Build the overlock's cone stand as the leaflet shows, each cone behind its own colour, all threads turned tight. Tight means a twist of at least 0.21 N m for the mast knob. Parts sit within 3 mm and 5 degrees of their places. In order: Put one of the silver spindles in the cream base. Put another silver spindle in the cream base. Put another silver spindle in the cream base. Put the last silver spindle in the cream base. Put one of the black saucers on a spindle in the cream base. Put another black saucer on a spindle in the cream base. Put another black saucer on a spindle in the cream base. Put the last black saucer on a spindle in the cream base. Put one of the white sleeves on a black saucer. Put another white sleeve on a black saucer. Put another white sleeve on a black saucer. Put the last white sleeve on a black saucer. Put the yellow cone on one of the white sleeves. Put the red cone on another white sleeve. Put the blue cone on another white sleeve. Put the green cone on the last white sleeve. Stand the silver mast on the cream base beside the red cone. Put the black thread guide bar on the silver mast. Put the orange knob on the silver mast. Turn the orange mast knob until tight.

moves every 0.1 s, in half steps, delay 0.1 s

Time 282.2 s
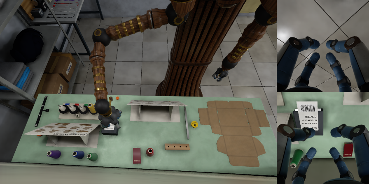C563 R443752315500600501567501426057t500462679i538500679m500538678r461500679e434658413 L716891490500600500400500506029t500524678i525500679m500475679r475500679e668746436

R589498441e518506429
R589498441e522510429
R587496440e526512431
R587496440e530508426
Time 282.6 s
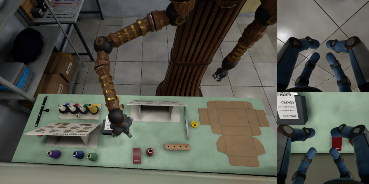C563 R463752301500600501567501426057t500462679i538500679m500538678r461500679e439659397 L716891490500600500400500506029t500524678i525500679m500475679r475500679e668747436

R587498440e533506425
R587496440e537506425
R589496441e541508426
R587496442e545506426
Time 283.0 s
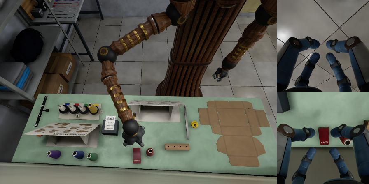C563 R482752287500600501567501426057t500462679i538500679m500538678r461500679e448660380 L716891490500600500400500506029t500524678i525500679m500475679r475500679e668747436

R583498445e548508429
R577496449e548506436
R560498463e535500454
R538498477e524502469
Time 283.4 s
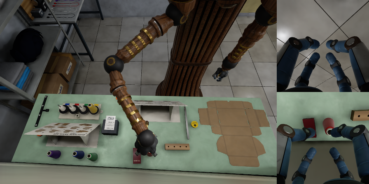C563 R500752275500600501567501426057t500462679i538500679m500539678r461500679e458661366 L716891490500600500400500506029t500524678i525500679m500475679r475500679e668747436

R517496490
hold
R499498502
hold
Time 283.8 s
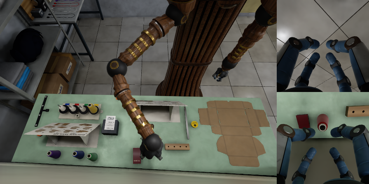C563 R503752273500600501567501426057t500462679i538500679m500539678r461500679e459661364 L716891490500600500400500506029t500524678i525500679m500475679r475500679e667747436

R501502503
R502522501
R500546500
R499570502
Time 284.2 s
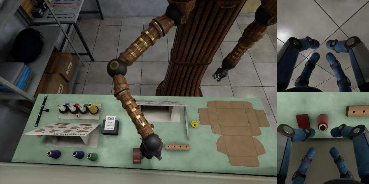C563 R503756273500600501567501426057t500462679i538500679m500539678r461500679e460665364 L716891490500600500400500506029t500524678i525500679m500475679r475500679e667747436

R501582503e519538495
R502574501
R502560501
R501552503
